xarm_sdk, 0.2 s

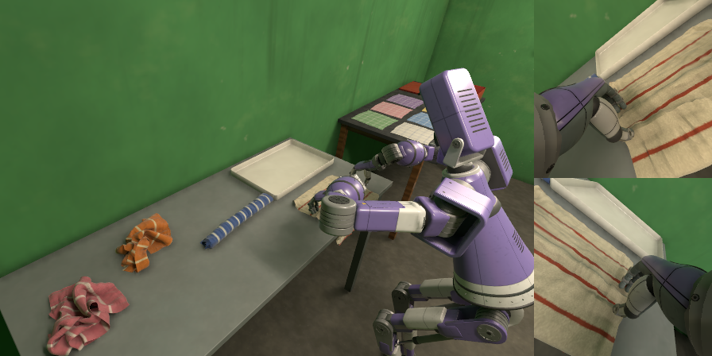R 472 -166 872, 0 0 -100, 100 1 0, 34, tips 15 22 124, 21 72 125, 4 72 125, -13 72 122. L 477 136 872, 1 0 -100, -100 0 -1, 43, tips 15 -18 124, 21 -76 125, 4 -76 126, -13 -76 122. Base. Camera 20 1061 1702, 53 -64 -56, -75 -66 5
right.set_servo_cartesian([472.0, -166.3, 872.2, -179.9, 0.3, 90.3])
right.set_gripper_position(303)
right.move_thumb(14.8, 22.5, 124.4)
right.move_index(21.3, 71.7, 125.5)
right.move_middle(4.0, 71.7, 125.1)
right.move_ring(-12.7, 72.2, 121.7)
left.set_servo_cartesian([477.4, 135.9, 872.3, -179.3, -0.1, -90.0])
left.set_gripper_position(378)
left.move_thumb(14.9, -18.4, 124.1)
left.move_index(21.1, -75.8, 125.4)
left.move_middle(3.9, -76.3, 125.6)
left.move_ring(-12.6, -76.4, 121.5)
base.move(0.0, 0.0, 0.0)

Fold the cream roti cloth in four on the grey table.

right.set_servo_cartesian([470.3, -165.8, 871.5, -179.9, 0.3, 90.3])
right.set_gripper_position(374)
right.move_thumb(14.8, 18.0, 124.4)
right.move_index(21.4, 75.8, 125.5)
right.move_middle(4.1, 76.3, 125.1)
right.move_ring(-12.7, 76.3, 121.7)
left.set_servo_cartesian([476.1, 135.9, 871.6, -179.3, -0.2, -90.0])
left.set_gripper_position(445)
left.move_thumb(14.9, -14.1, 124.1)
left.move_index(21.1, -79.9, 125.4)
left.move_middle(3.9, -80.3, 125.6)
left.move_ring(-12.6, -80.4, 121.5)
base.move(0.0, 0.1, 0.0)
